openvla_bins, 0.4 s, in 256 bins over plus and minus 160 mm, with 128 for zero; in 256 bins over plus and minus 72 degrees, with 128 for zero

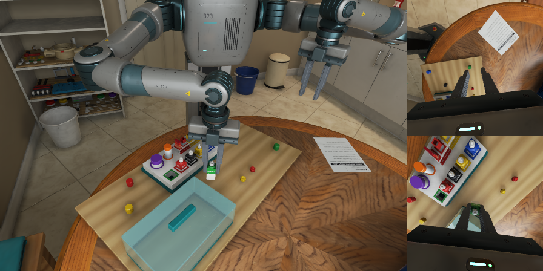R 24 97 721, -3 79 61, 99 12 -10, 25. L 349 -139 803, -3 79 61, 76 42 -50, 36. Camera 1382, 3 -79 -61

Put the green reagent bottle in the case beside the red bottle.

61 118 138 127 158 151 30 128 128 128 128 128 128 72
